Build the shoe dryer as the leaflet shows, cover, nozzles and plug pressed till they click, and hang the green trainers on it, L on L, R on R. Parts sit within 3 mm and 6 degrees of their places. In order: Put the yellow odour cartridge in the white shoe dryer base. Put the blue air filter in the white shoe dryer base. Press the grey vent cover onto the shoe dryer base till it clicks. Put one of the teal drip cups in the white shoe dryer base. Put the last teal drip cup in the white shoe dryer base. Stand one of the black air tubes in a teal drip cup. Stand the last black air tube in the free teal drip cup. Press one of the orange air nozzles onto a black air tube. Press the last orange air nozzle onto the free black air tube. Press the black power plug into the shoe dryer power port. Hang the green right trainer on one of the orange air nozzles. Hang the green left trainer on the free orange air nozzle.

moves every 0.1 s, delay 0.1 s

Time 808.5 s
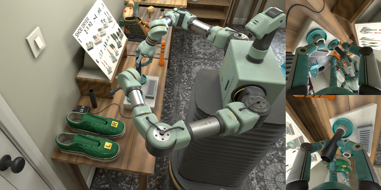C547 R497692489461592501549522416025t500479646i516509645m481510646e555653547 L483692447492575566411465529052t500534646i529483647m470483647e517655344

R501512500
R501517500
R501518499t499517492i489491494
R502517500
R502512500t499517492i490492495m517484489
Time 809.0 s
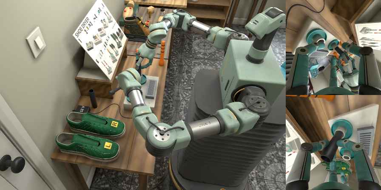C547 R497697489461592502549522416025t500479646i516509645m481510646e555656547 L483692447492575566411465529052t500534646i529483647m470483647e517655344

R501508500
hold
hold
R501500500
Rt499516492i491492495m516485490
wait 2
Rt499509497i496496498m508492496 L488500496499495499500
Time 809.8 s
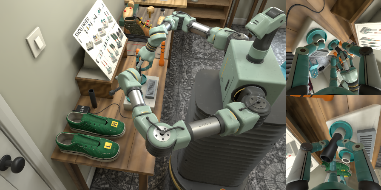C547 R497701489461592502549522416025t500479646i517509645m481510646e555658547 L483692447492575566411465529052t500534646i529483647m470483647e517655344

Rt500500501i499500500m501500500 L474501492497489498500
Rt500499500i501501500m499501500 L455502487496482497500
Rt500498499i502501500m498501500 L443503484495477497500
Rt500497499i504502500m497501500 L435503481495473497500
Rt500492500i509505501m493504500 L434503480496472498500
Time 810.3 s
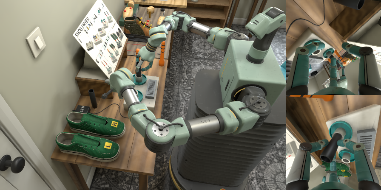C547 R497701489461592502549522416030t500476646i518510645m479511646e555658547 L468694443482578560406469512052t500534646i529483647m470483647e516654347

R501499499t500491500i511506501m492505500 L436505483497473499500
L442509487498476499500
L457514495498484500500
L473517503499491500500
R501499500m499501500 L487515506
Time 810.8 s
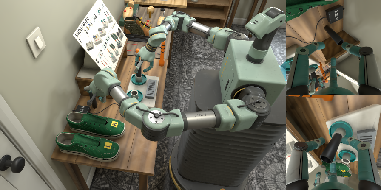C547 R497701489461592502549522416050t500467646i529516646m471516646e555658547 L444698438467581548406471483052t500534646i529483647m470483647e513653358

L495509505
R502496500 L499504502
R503492499 L501501501
R504482499
R506470499 L501499500
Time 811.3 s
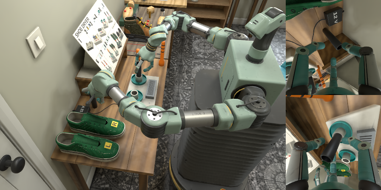C547 R497701489461592502549522416051t500467646i530517646m470517646e555658547 L441701440466581547406471481052t500534646i529483647m470483647e513655362

R510452499
R515442500498499500500
R524454505492495504500
R533478512485490507500
R539503517480487511500
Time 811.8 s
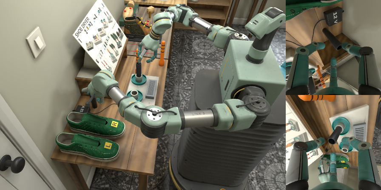C547 R502683489459591497551520416052t500467646i530517646m470517646e557648548 L441701440466581548406471481052t500534646i529483647m470483647e513655362

R539514519479487512500
R528513514484491509500
R516506507
R506501500
hold
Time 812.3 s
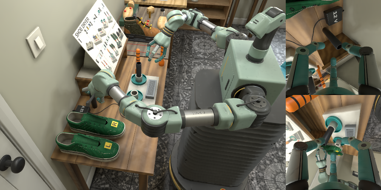C547 R514686494450582472560509421052t500467646i530517646m470517646e580663564 L441701440465581547406471481052t500534646i529483647m470483647e513655363

hold
hold
hold
L502498500
L502498500
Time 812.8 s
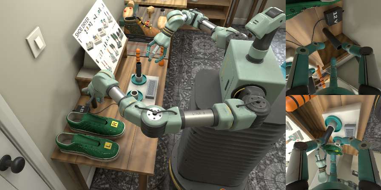C547 R514686494451582471560509421052t500467646i530517646m470517646e580663564 L441701440466581547406471481052t500534646i529483647m470483647e513655363

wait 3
L501501501
L499505503
L496512506500500501500
L493517509
L492520511
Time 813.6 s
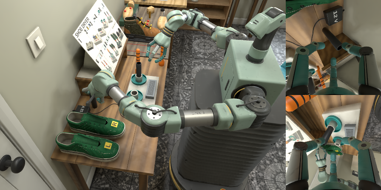C547 R514686494451582471560509421052t500467646i530517646m470517646e580663564 L441703441465581547406471481052t500534646i529483647m470483647e512656364

L492520512
L492520511
L493519511
L494515508
L496511506
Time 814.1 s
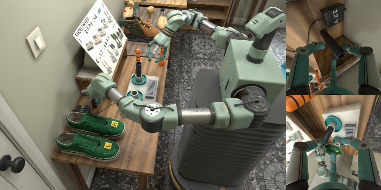C547 R514686494451582471560509421052t500467646i530517646m470517646e580663564 L437712446465581547406470482052t500534646i529483647m470483647e512661372

L498506503
L499503502
L500502501
hold
hold
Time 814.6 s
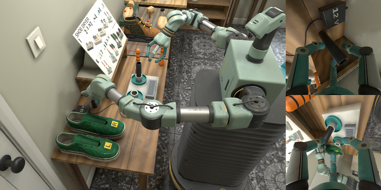C547 R514686494451582471560509421052t500467646i530517646m470517646e580663564 L435715448465581547406470481052t500534646i529483647m470483647e512664377

hold
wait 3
L502499497
hold
hold
hold
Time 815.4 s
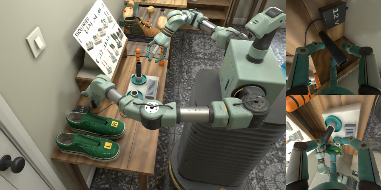C547 R514686494451582471560509421052t500467646i530517646m470517646e580663564 L435716448465581547406470481052t500534646i529483647m470483647e512664377

hold
Rt500501500i497499500m502499500 Lt500492500i493504500m508504500
Rt500507498i490495497m510495497 L502498498t500488500i490506500m511506500
Rt500502500i497499499m503499499 Lt500488500i490506500m511506500
Rt500508498i490494497m510494497 L502498498501499499500t500497499i495503498m505503498
Rt500497502i504502502m497502502 Lt500489495i485508493m514508493
Rm496502502 Lt500481490i476514485m524514485
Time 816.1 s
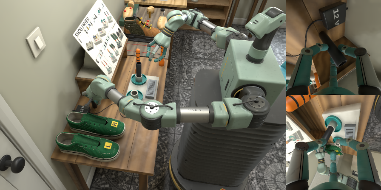C547 R514686494451582471560509421039t500471645i523513645m476514645e580663564 L435716448465581547406470481031t500523647i521488647m480488647e512664376

L502499499500500500500t500477488i474515483m528516482
L502498499t500477488i475514484m528517481
L502493499
L502485499i475514484
L503468498m526518482
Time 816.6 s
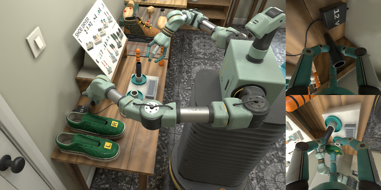C547 R514686494451582471560509421047t500468647i527516647m473516646e580663564 L435715448465581547406471481024t500520645i517490645m483489645e512664377

L506453498500499500500
L517440497499497499500t500479489
L528436495498495498500i476514484
L537435494497494497500
L541436494497493496500
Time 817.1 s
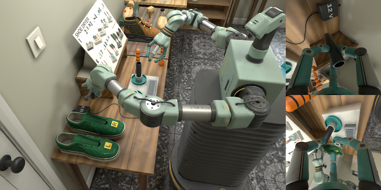C547 R514687494451582471560508421047t500468647i527516647m473516646e580663564 L439698447465582546407472478024t500521645i516490645m482489645e512653372

L545442495497492496500m525519482
L548451498497492496500
L555470503497492497500
L561488509497492497500e507475493
L567504513497492497500
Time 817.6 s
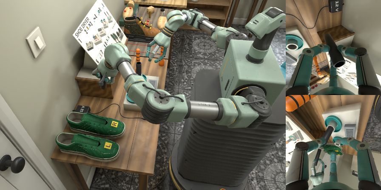C547 R514686494451582471560509421047t500468647i527516647m473516646e580663564 L457676446464585538408475469024t500521645i516490645m482490645e515635363

L570512515496492497500i477514485
L571516516497492497500
L567518515497492497500
L550520511
L531521506499497498500
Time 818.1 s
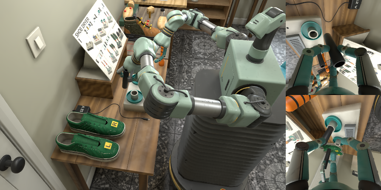C547 R514686494451582471560508421047t500468647i527516647m473516646e580663564 L484681451463588530412476460024t500521645i516490645m482490645e517629364

L514517502
L505511500
L502505499i478514485m525520482
hold
hold
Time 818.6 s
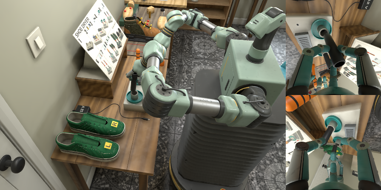C547 R514687494451582471560508421047t500468647i527516647m473516646e580663564 L492687453463589528412477458024t500521645i516490645m482490645e516631366

L501499499
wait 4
L500499499
R501498498 Li479514486
hold
hold
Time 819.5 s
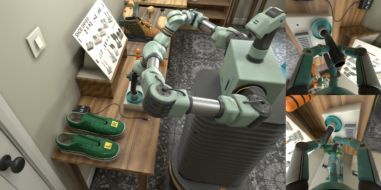C547 R514686494451582471560508421047t500468647i527516647m473516646e580663564 L492688453463589528412477458024t500521645i516490645m482490645e516631366

hold
R501499499 L501499499499500499500
L500500499497500497500
L499501499495500494500
L498502500493500492500
L499504500494500492500
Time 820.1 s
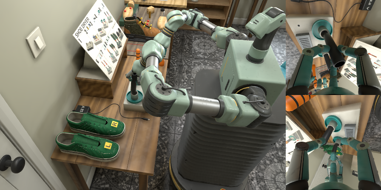C547 R514686494451582471560509421047t500468647i527516647m473516646e580663564 L492688453465590526412478458024t500521645i516490645m482490645e516631368

L499506499i480514487m525520482
L500507499498500497500
L501508498
hold
hold
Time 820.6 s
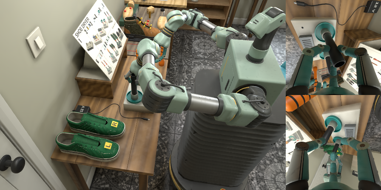C547 R514687494451582471560508421047t500468647i527516647m473516646e580663564 L491691453473594520410483460024t500521645i516491645m482490645e515631371

L501500499
hold
hold
L501502499
L501505499t499478489i481514488
L501512499
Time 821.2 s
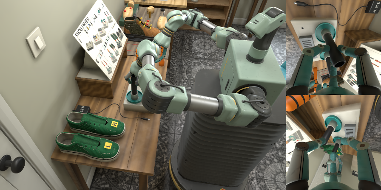C547 R514686494451582471560509421047t500468647i527516647m473516646e580663564 L491692453473594520410483460024t500521645i516491645m482490645e515632371

L501516499
L501518499
L501517499t499479489i482513489m524521482
L501512499
L501507499
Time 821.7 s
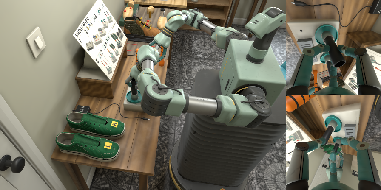C547 R514687494451582471560509421047t500468647i527516647m473516646e580663564 L491699453473594520410483460024t500521645i516491645m482490645e514636371

L501503499
Lt499479490i483512490m523520483
hold
Lt499479489
Lt499479489i484512490
Lt499479489
R497499508502502501500 Lt499489495i492506496m512511493
R491498524506506502500 Lt500500501i499500500m501500500
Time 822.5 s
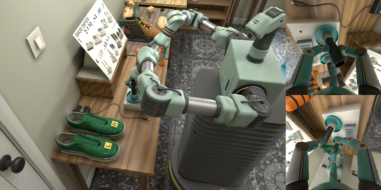C547 R514686494451582471560509421047t500468647i527516647m473516646e580663564 L491701453473594520410483460024t500521645i516491645m482491645e514637371

R484498542509512503500 Lt500501500i501499500m499499500
R479498555512516504500 L501501499t500502500i502499500m498499500
R478502559513517505500 Lt500503499i503498500m497499500
R478509556513516505500 Lt500508500i509495501m493496501
R481516544510513504500 Lt500517501i517490501m485491501
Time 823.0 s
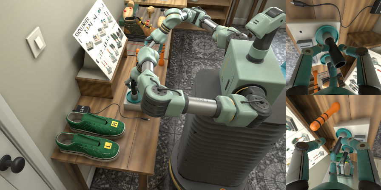C547 R509687508446583486549518415047t500468647i527516647m473516646e584661566 L491701453473594520410483460029t500524646i518490645m479489645e514638371

R485521526506508503500 Lt500523501i522487501m480487501
R490520511 Lt500526500i524486500m476486500
R495515502 Lt500523500i522487500m478487500
R498508499 Lt500515500i515491500
L501499499
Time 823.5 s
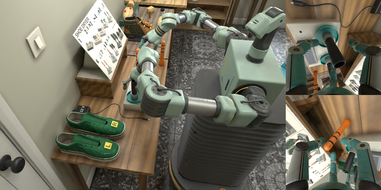C547 R502694523441581502536529412047t500468647i527516647m473516646e586664567 L491701453473594520410483460094t500556647i547473647m452473647e514638371

L501498499
R501499499 L501495498m499499500
L502488498
L504477497
L506463494
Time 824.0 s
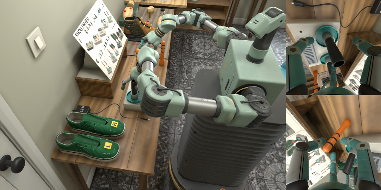C547 R501695522441581503536529412047t500468647i527516647m473516646e586664567 L491700453473594520410483460111t500563647i555468647m445468647e514637371

L508447491
L507444480504504499500
L503453464509510498500
L498479450516517497500
L494508443521522496500
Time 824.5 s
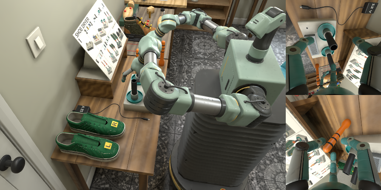C547 R502695523441581502536529412047t500468647i527516647m473516646e586664567 L493682448474594524409485462111t500564647i555468647m445468647e517628363

L494536445524525497500
L494554451526525499500
L495558459526523501500
L496553467523519501500
L497539476517513502500
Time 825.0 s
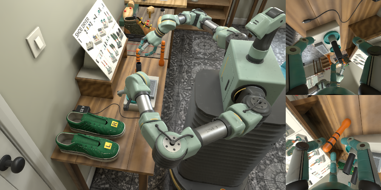C547 R501695522441581503536529412047t500468647i527516647m473516646e587664567 L491694428492581558400496492111t500564647i555468647m445468647e524653330

L499522486
L500509494505503501500
hold
hold
hold
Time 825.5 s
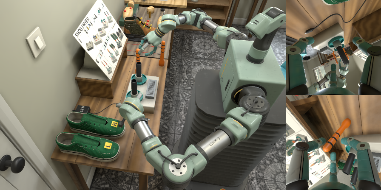C547 R501695522441581503536529412047t500468647i527516647m473516646e587664567 L490704423499571571400496503111t500564647i555468647m445468647e529666322

R499502499
R498507499
R496514500
R494520500500501500500
R493523500
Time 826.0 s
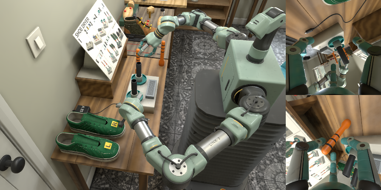C547 R501697522441581503536529412047t500468647i527516647m473516646e586665567 L490704423499570571400496503111t500564647i555468647m445468647e529666322

R493525500
R493524500
R493523500
R495517500
R497512500
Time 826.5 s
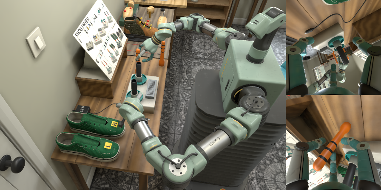C547 R497709523441581503536529411047t500468647i527516647m473516646e585670566 L490704423499571571400496503111t500564647i555468647m445468647e529666322

R498507500
R499505499
hold
R500501499
hold
